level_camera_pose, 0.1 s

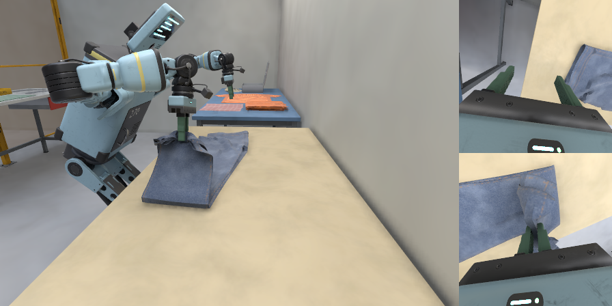R -146 230 784, -4 98 -21, -21 -21 -96, 10. L 11 212 1579, 15 99 -1, -7 0 -100, 83. Base. Camera 405, 0 34 94, 100 1 0
R463558446496598479479479404010 L503553645515599499493500400083 B500500500

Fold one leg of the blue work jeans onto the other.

R463557446496598479479479404006 B503529500
